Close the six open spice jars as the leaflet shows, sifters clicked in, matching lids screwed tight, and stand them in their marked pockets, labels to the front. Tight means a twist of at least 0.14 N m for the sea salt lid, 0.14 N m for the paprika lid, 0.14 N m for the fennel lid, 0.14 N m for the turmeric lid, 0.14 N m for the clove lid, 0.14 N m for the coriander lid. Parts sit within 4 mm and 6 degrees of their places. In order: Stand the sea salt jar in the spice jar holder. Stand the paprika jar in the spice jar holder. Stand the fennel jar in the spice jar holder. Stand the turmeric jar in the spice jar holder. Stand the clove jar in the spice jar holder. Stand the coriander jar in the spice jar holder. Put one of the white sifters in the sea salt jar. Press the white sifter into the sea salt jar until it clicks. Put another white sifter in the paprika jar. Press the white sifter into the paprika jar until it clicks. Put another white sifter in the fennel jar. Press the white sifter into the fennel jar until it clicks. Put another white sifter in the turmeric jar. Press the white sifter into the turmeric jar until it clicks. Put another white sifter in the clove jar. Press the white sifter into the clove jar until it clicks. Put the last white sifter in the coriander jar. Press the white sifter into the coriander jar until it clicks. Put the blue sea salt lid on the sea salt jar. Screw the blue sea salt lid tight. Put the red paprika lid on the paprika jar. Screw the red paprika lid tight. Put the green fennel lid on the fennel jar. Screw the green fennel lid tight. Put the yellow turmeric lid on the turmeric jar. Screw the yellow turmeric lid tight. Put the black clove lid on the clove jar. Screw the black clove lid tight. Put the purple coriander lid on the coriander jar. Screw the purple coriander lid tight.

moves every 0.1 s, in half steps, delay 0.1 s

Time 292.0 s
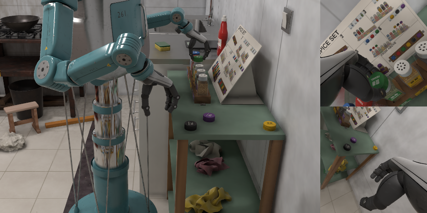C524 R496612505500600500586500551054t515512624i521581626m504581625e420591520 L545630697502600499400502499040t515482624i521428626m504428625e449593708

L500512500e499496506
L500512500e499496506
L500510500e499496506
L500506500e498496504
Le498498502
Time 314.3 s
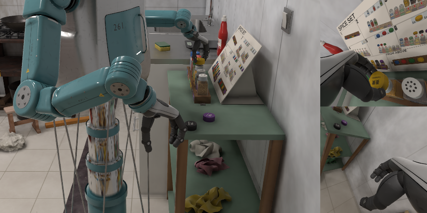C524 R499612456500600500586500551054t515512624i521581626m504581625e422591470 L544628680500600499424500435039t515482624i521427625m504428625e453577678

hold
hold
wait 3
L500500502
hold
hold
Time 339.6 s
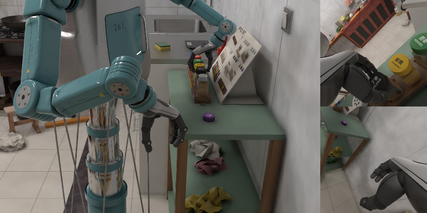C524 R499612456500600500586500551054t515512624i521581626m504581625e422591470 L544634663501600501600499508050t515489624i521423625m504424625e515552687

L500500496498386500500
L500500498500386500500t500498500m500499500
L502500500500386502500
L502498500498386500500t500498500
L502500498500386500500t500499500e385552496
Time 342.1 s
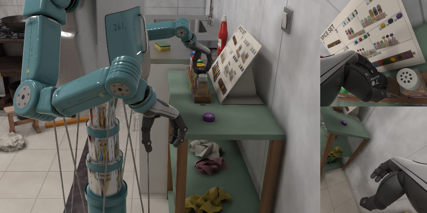C524 R499612456500600500586500551054t515512624i521581626m504581625e422591470 L545634663500600498414499449044t515483625i521425625m504425625e451592661

Lt500501500i500505500m500501500
L500500500500504500500t500494499i500503499m500502499
L500500500500526500500t501487498i499507499m500503499
L500502500500552500500t501481497i499509498m500505499
L500502500500578500500i499510498
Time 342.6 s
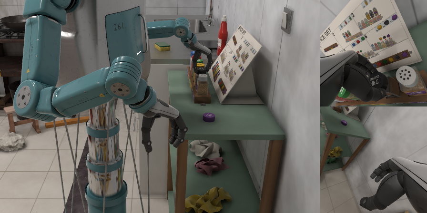C524 R499612455500600500586500551054t515512624i521581626m504581625e422591470 L545634663500600499408499460040t516482624i521427625m504426625e451589664

L500502498500592500500t500482496i500512497m500507498e512402599
L500502498500596498500e531398593
L498500498498594498500e559384592
L498500500498588500500e569406570
L500502502500580500500e554468530
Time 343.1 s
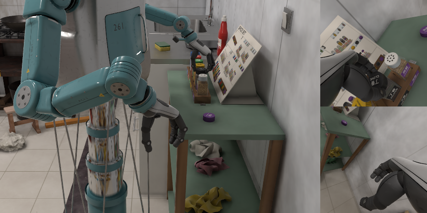C524 R499612456500600500586500551054t515512624i521581626m504581625e422591470 L545634662499600499409499541039t515481624i521427625m504427625e457564688

L500500500500578500500e536526498
L498500498500588500500e538562479
L498502498500600500500e555572475
L498502498500606500500
L498500498500608500500
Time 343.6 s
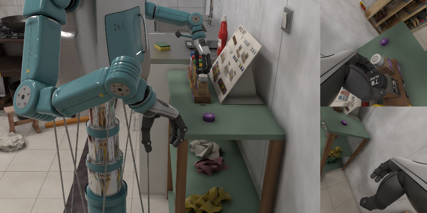C524 R499612456500600500586500551054t515512624i521581626m504581625e422591470 L544634662499600500458500591039t515482624i521428625m504427625e469569689

L498500498500608502500
L498500500500606502500
L498500500500606500500
L498502500502606500500e592460495
L498502502502604500500
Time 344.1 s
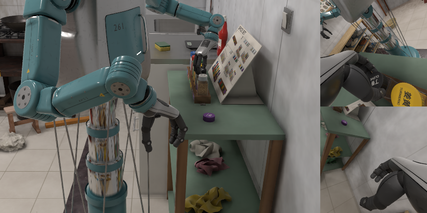C524 R499612456500600500586500551054t515512624i521581626m504581625e422591470 L544635662500600500560500580039t515482624i521428625m504427625e495564690

L498500504502602502500
L498500502500586502500
L498500502500566500500
L498500502500538500500
L498500500
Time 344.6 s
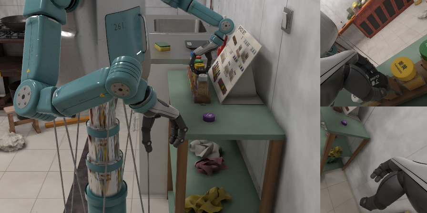C524 R499612455500600500586500551054t515512624i521581626m504581625e422591470 L544635663501600501598499520039t517482624i521428625m504427625e511557688

hold
Lt497482496i500511498m501505499
L498500500500502500500t497479496i500512498
L498500500500514500500t497476494i499514497m501507498
L498500500500528502500t497475494i499515497
L500500500500534502500m500507498
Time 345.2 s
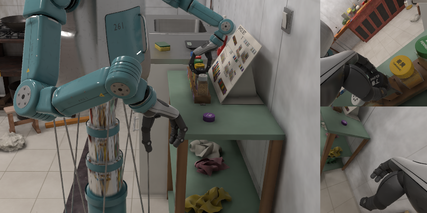C524 R499612456500600500586500551054t515512624i521581626m504581625e422591470 L544635663501600501600499508039t518482624i521428625m504428625e512557688

L498500500500536500500
L498500500500536500500
L498500500500534500500
L498500502500524500500t495475494i500515496
Lt492476494
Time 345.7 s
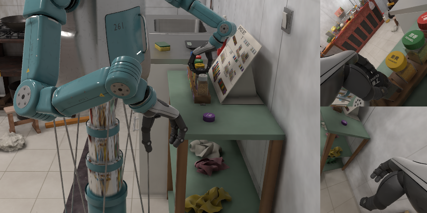C524 R499612455500600500586500551054t515512624i521581626m504581625e422591470 L544635663501600501598499478038t521481624i520427626m504429625e514556687

L500500502
Lt490476494
hold
Lt495481496i501513497m501505499
Lt496492499i501505499m500502499
L498498500t500501500i500499500m500499500
L498496500t500501500
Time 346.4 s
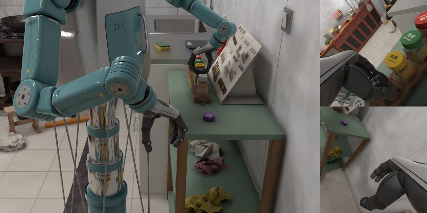C524 R499612455500600500586500551054t515512624i521581626m504581625e422591470 L544635663501600501597499477039t521482624i520427625m503428625e514556686

L500492500t500501500i499498500m500498500
L500474500t499501500i500497500m500497500e515456506
L500456496500498500500t499504500i500494500m500493500e527422507
L504462467498472500500t496510500i501490500m500488500e516466500
L508486433498440502500t496508500i501491500
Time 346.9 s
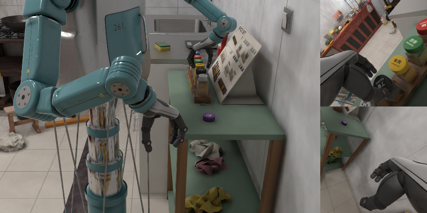C524 R499612456500600500586500551054t515512624i521581626m504581625e422591470 L544629663501600501597499476046t521485625i520423625m503424625e517547688

L511510404498414500500t496505500i501494500m501494500
L510526386498398500500
L507538378498388500500t498500500
L507546376498386500500
L503552377498384500500
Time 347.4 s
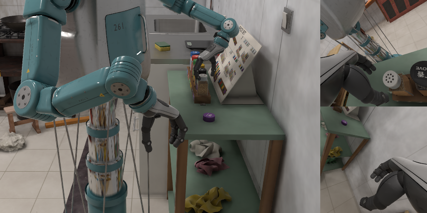C524 R499612455500600500586500551054t515512624i521581626m504581625e422591470 L547633635500600501579499561064t516493625i521414625m504414625e514562684

L503556379498384498500
L502556383500386498500
L499556391498392498500
L499548405498408496500e432578456
L499538426498428496500
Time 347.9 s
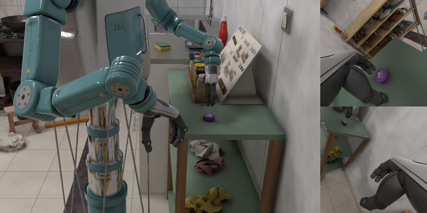C524 R499612456500600500586500551054t515512624i521581626m504581625e422591470 L547647607499600501499499600064t515493625i521414625m504414625e502580678

L501520458498456496500
L500508486
L500502500
hold
hold
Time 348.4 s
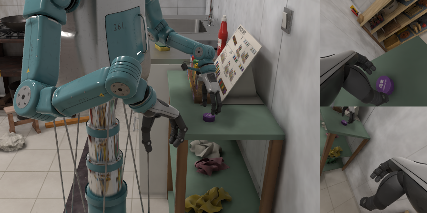C524 R499612456500600500586500551054t515512624i521581626m504581625e422591470 L547652596500600500464500593064t515493625i521414625m504414625e493590670

hold
L500520500t500496500i500505500m500505500
L498538502
L498540502t500496500i500505500m500505500
L500530500t500496500i500505500m500505500
L500518500t500496500i500505500m500505500
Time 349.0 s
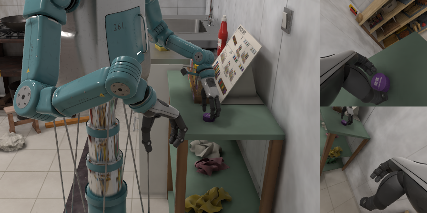C524 R499612456500600500586500551054t515512624i521581626m504581625e422591470 L547657597500600500465500594055t515489625i521419625m504419625e492592669

L500506500t500496500i500505500m500505500
L500500500500498500500t500496500i500505500m500505500
Lt500496500i500505500m500505500
Lt500496500i500505500m500505500
Lt500499500i500501500m499500500
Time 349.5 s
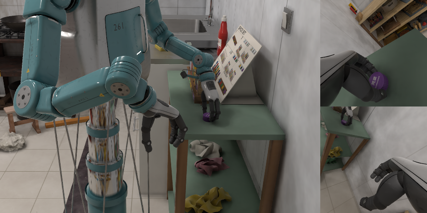C524 R499612456500600500586500551054t515512624i521581626m504581625e422591470 L547660596500600500464500593044t516484625i521425626m504426625e492592668

Lt500492499i500504499m500501499
L500496500t500485497i500508498m500503499
L500472500t501481496i500511497m500505498
L501442506500498500500t501483497
L500422532500482500500t501483497i500512498m500507499
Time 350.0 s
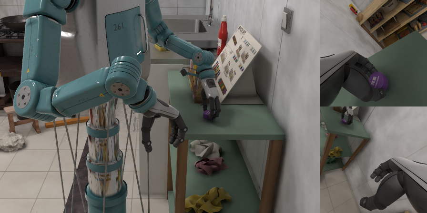C524 R499612455500600500586500551054t515512624i521581626m504581625e422591470 L547656597500600500464500593040t515482624i521427625m504427625e492592669

L500414563500462500500e447468545
L498412587500444500500e418472538
L498416601500432502500e402476526
L499424611500426502500e398484508
L502436615502422500500
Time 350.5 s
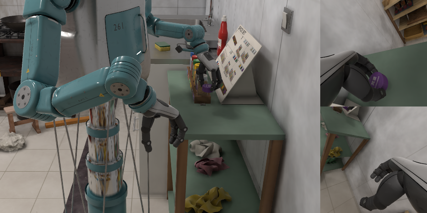C524 R499612456500600500586500551054t515512624i521581626m504581625e422591470 L547633616500600499427501569039t515482624i522428626m504427626e477584678

L500456613502422500500
L499476605500424500500
L492506588500430502500
L490526568502440502500
L492524537502464500500
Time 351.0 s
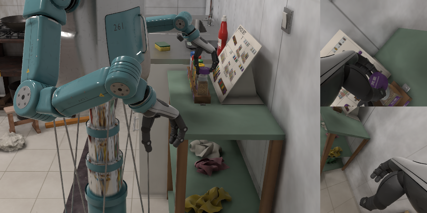C524 R499612456500600500586500551054t515512624i521581626m504581625e422591470 L546626643500600499400500509039t515482624i522428626m504427626e455585671

Lt502482497i499512497m501507498
hold
hold
L500502500
L502502498502500498500
L504506498
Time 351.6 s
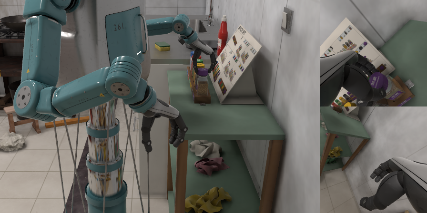C524 R499612456500600500586500551054t515512624i521581626m504581625e422591470 L545629646500600500400500499039t515483624i521428625m505428625e451588666

L502508498
L500512498
L500512500
L500512500
L500512500
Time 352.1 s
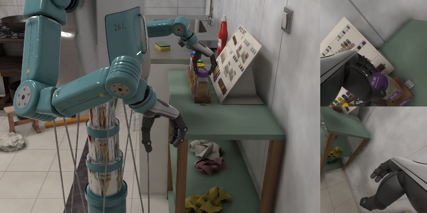C524 R499612456500600500586500551054t515512624i521581626m504581625e422591470 L546631645501600500400501499039t515483624i521428625m505428625e451589665

L500512500
L500510500
hold
hold
L500504500500528500500
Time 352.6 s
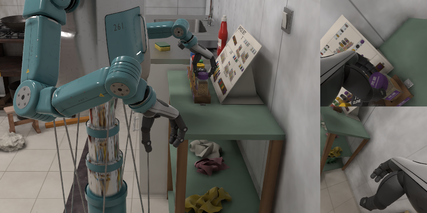C524 R499612455500600500586500551054t515512624i521581626m504581625e422591470 L546633645502600500400502499039t515483624i521428625m505428625e451589664

L498504500500558500500
L498504500500584502500
L496504500500600502500e586368627
L496504500498600500500t503482497i499511498m500506498e603372600
L498506500498590500500e589424554
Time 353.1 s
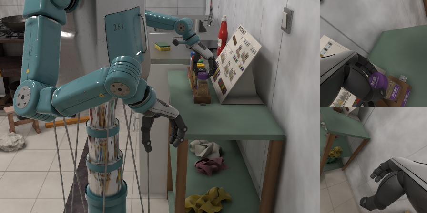C524 R499612456500600500586500551054t515512624i521581626m504581625e422591470 L545633645501600500415501552039t515483624i521428625m505428625e461569687

L498506502500590502500e560500509
L496506502500602502500e550556480
L496506500498612500500e574546481
L496504500498616500500
L496504502500618502500t500482497
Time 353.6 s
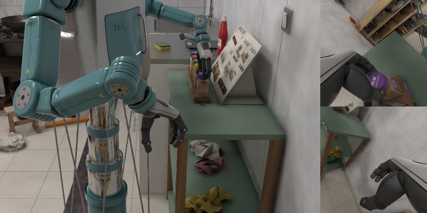C524 R498612455500600500586500551054t515512624i521581626m504581625e422591470 L545633645501600499478501597039t517483625i520428625m504428625e480567691

L496504502500618502500
L496504502500616500500e617462482
L498504504500616500500
L499504506502616500500
L498504504502616500500t499481497
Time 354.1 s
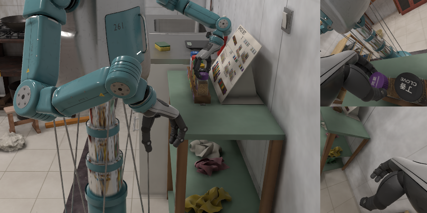C524 R499612456500600500586500551054t515512624i521581626m504581625e422591470 L544634646500600499581501559039t517483625i520429625m504429625e510559688

L500504504500616502500
L502504502500614502500e543506469
L502504502502604500500e540486479
L500504502502586500500e529484486
L500504502500562500500
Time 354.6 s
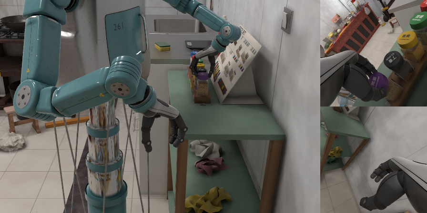C524 R499612456500600500586500551054t515512624i521581626m504581625e422591470 L545634646500600500592500461039t516483625i520429625m504429625e522560680

L500504502500532502500
hold
L498504500500502500500
hold
hold
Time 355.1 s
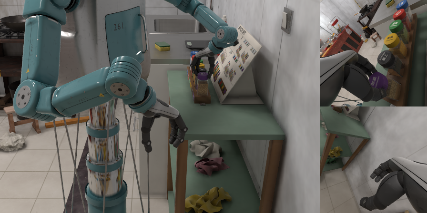C524 R499612455500600500586500551054t515512624i521581626m504581625e422591470 L545634646499600500578501437039t516483625i520429625m504429625e524560679

hold
hold
Le492516499
Lt499485497i500508498m500504499e486524500
L498502500t500494499i500503499m500502499
L498500500t500501500i500499500m500499500e494510499
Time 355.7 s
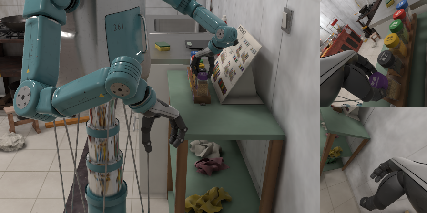C524 R499612456500600500586500551054t515512624i521581626m504581625e422591470 L545634646500600500578500437040t516483625i521429625m504428625e522562679

Lt500501500i500499500m500499500e494508499
L498500500500498500500t500501500i500498500m500498500
L498500500500474500500t500502500i500498500m500497500
L500500500500446500500t500504500i500494500m500495500
L498502500500418502500t500503500m500495500
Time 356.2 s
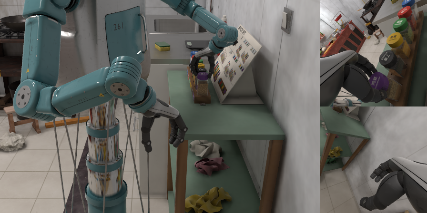C524 R499612455500600500586500551054t515512624i521581626m504581625e422591470 L545634646500600500585500448046t516487625i521426625m504425625e521563679

L498502500500400500500t499500500
L498500498500390500500t499498500
L498498498498388500500
L500498498498400500500t500498500e474452535
L500500498498414500500
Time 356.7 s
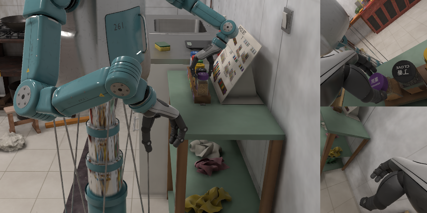C524 R499612456500600500586500551054t515512624i521581626m504581625e422591470 L544634646499600499592501538051t515487625i521421625m504421625e517557685

L500500496498418500500e457476529
L499500494500406500500
L500500498500394500500e387542528
L500500502500388500500e359570513
L502500500500386500500e350586490
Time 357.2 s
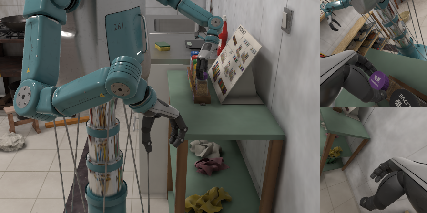C524 R499612455500600500586500551054t515512624i521581626m504581625e422591470 L544634645500600499539501592050t515486625i521421625m504421625e500555693

L502500498500384500500e358576473
L502500498500384500500e370564459
L502500498500384500500
L504500498500386500500e399560434
L504500498500386498500
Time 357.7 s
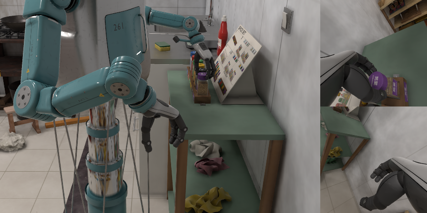C524 R499612456500600500586500551054t515512624i521581626m504581625e422591470 L545634645500600500430500572050t515486625i521421625m504421625e465573685

L504500498500384498500
L504500498500384500500e462580384
L504502498500386502500e496556420
L504500500500388500500e524544447
L502500502502392500500e548540464
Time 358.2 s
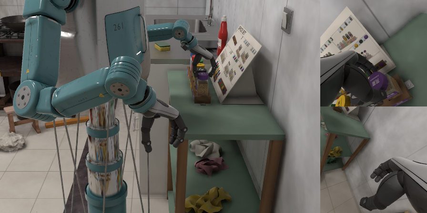C524 R499612455500600500586500551054t515512624i521581626m504581625e422591470 L545634645500600500403500474050t515486625i521421625m504421625e451592659

L502500500502408500500e560532483
L502500500502430502500e560522497
L502500500502462502500
hold
Le507500505
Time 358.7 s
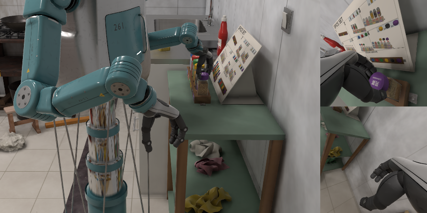C524 R499612456500600500586500551054t515512624i521581626m504581625e422591470 L546634646501600501437501422050t515486625i521421625m504421625e462599654

hold
hold
L500502498t500497500i500503500m500502501
Lt500495500i500505500m500504501
L500502500m500505500
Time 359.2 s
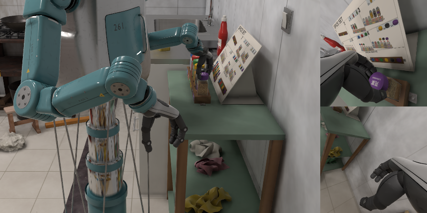C524 R499612456500600500586500551054t515512624i521581626m504581625e422591470 L546634646501600501437501423048t515485625i521422625m504422625e463599654

Lt500501500i500505500m500506500
Li501500500m500506500
L500500500500504500500m500505500
L500500500500528500500t500495500i500502500m500501500
L500500498500558500500t501488498i500507499m500502499
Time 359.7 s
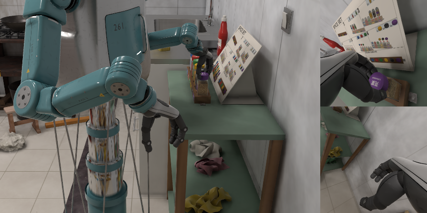C524 R499612456500600500586500551054t515512624i521581626m504581625e422591470 L546634646501600501434501425044t515486625i521425625m504429626e463599655

L500500498500586500500t501482497i499511498m500504498e471418606
L500500498500604500500t501482497i499510498m500506498
L498500498498614500500t500482497i499512498m501508498
L496502497498616500500e529370607
L498500496498598500500e537402570
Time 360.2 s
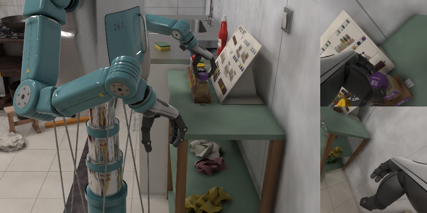C524 R499612456500600500586500551054t515512624i521581626m504581625e422591470 L545634645501600501400501502039t516482624i521428625m504428625e459576681

L498500498498576500500e542428545
L498500500498566500500e549436536
L498502500500564500500e547456524
L498502502500566500500e542476513
L498502502500568500500e535498504
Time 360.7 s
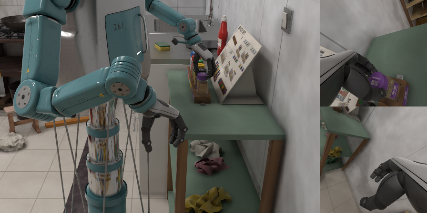C524 R499612456500600500586500551054t515512624i521581626m504581625e422591470 L545634645501600500425501566039t515482624i521428625m504428626e470557694

L498500500500570500500e525526493
L498500498500584500500e528560479
L498502498500606500500e555562475
L498502500500618500500
L498502502500620500500
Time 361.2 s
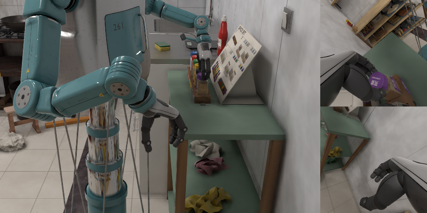C524 R499612456500600500586500551054t515512624i521581626m504581625e422591470 L545634645501600499495501600039t515483625i521428625m504428626e480565692

L498502502500620502500
L498502502502620502500e623460481
L498502504502618500500
L499502506502614500500
L501500506500598500500
